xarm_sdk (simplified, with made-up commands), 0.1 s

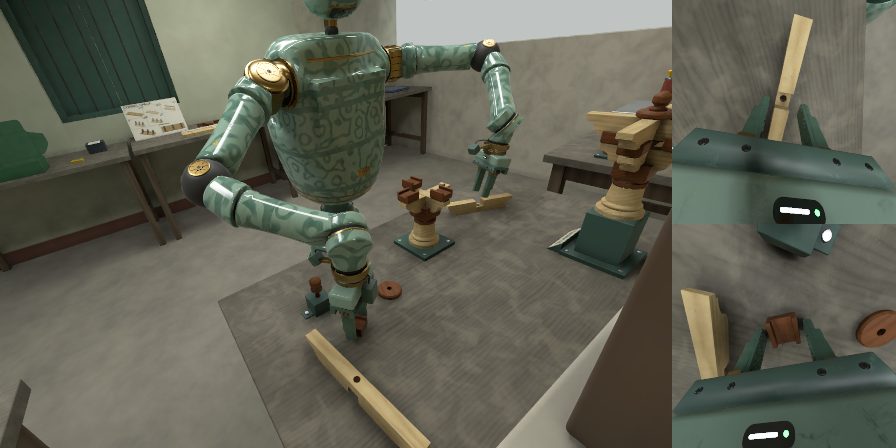R 459 -374 23, 0 0 -100, -38 92 0, 52. L 423 245 71, -12 -17 -98, -82 58 0, 40. Base. Camera 788 -667 510, -67 55 -50, 68 72 -11
right.set_servo_cartesian([458.5, -374.4, 22.9, 180.0, 0.0, -157.6])
right.set_gripper_position(405)
left.set_servo_cartesian([422.9, 244.8, 70.6, -179.9, -12.1, -125.2])
left.set_gripper_position(311)
base.move(0.0, 0.0, 0.0)

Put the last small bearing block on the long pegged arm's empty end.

right.set_servo_cartesian([458.1, -373.7, 15.5, 180.1, 0.1, -157.6])
left.set_servo_cartesian([423.1, 244.8, 70.5, -179.9, -12.2, -125.2])
